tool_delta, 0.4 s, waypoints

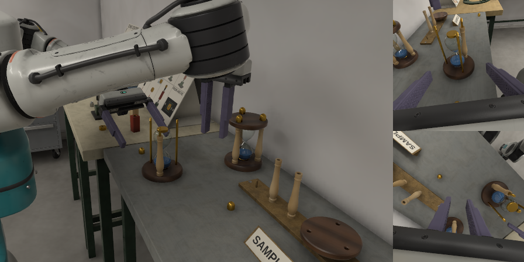R 54 289 713, -1 100 0, -85 -1 53, 36. L -127 378 860, 54 50 -67, -78 0 -62, 128. Base. Camera 453, 2 38 92, 100 -4 0

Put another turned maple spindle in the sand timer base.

R468368514501500557500 L500500500 B500500500
